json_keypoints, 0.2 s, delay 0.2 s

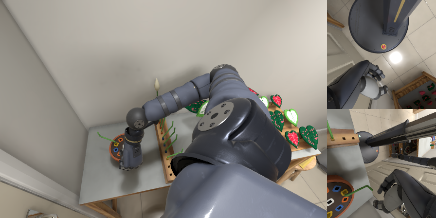R 364 -191 1030, 57 29 -77, -80 41 -44, 9, tips 15 13 124, 19 41 115, 5 34 96, -9 33 67, -20 34 63. L -96 308 594, -61 52 -59, -40 44 80, 21, tips 15 -29 124, 21 -64 125, 4 -65 125, -12 -65 122, -28 -67 109. Base. Head -56 49. Camera 94 -65 1636, 37 -55 -75, -83 -56 0
{"right": {"points": [295.5, -225.6, 1122.5, 375.9, -197.0, 1036.9, 352.5, -184.9, 1023.9], "thumb": [14.9, 13.3, 124.4], "index": [19.4, 41.2, 115.3], "middle": [5.5, 34.2, 96.0], "ring": [-9.1, 32.9, 66.7], "little": [-19.6, 33.8, 62.8]}, "left": {"points": [-22.4, 245.7, 665.0, -104.1, 317.3, 610.2, -87.7, 299.3, 577.4], "thumb": [14.9, -28.6, 124.4], "index": [20.9, -64.4, 125.4], "middle": [4.1, -64.5, 125.0], "ring": [-12.4, -65.1, 121.7], "little": [-27.7, -67.3, 109.3]}, "base": [0.0, 0.0, 0.000], "head": [-0.978, 0.849]}

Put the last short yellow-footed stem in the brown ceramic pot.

{"right": {"points": [301.5, -209.0, 1133.3, 385.7, -217.2, 1047.0, 369.3, -197.0, 1034.0], "thumb": [15.1, 13.6, 124.7], "index": [19.4, 41.5, 115.4], "middle": [5.5, 33.9, 95.8], "ring": [-9.7, 32.6, 67.0], "little": [-18.6, 34.0, 62.7]}, "left": {"points": [-22.4, 245.7, 665.0, -104.2, 317.3, 610.2, -87.7, 299.3, 577.4], "thumb": [14.8, -28.7, 124.9], "index": [20.9, -64.5, 125.4], "middle": [4.1, -64.8, 125.7], "little": [-27.6, -67.4, 109.2]}}
